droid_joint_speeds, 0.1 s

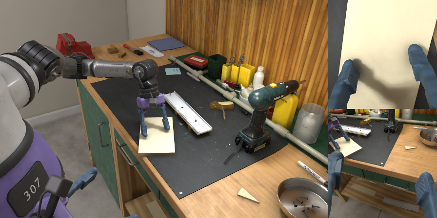R joints 19 8 -10 139 -119 86 4, 389 -49 1097, 37 88 -30, 83 -45 -31, 100. L joints -32 58 32 125 -104 84 -33, 333 421 893, 23 -27 -94, -76 -65 0, 70. Torso joints 245. Camera 571 -353 1513, -22 81 -55, 97 26 0

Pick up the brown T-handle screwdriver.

[0.00, 0.00, 0.00, 0.00, 0.00, 0.00, 0.00, 0.00, -0.32, -0.27, 0.47, -0.01, 0.06, 0.15, -0.36, 0.30, 0.000]
